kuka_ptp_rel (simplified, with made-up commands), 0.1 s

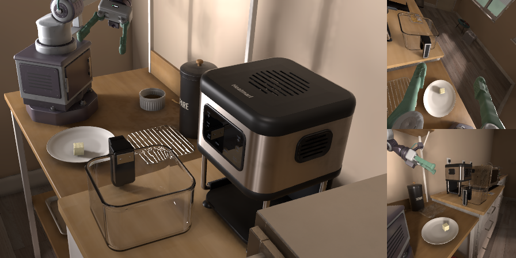R joints 0 6 145 -72 64 -47, 242 -184 1081, -3 -85 -52, -97 -9 21, 100. Camera 781 -1328 1548, -21 84 -50, 96 26 4

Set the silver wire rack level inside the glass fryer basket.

GRIP(89.2)
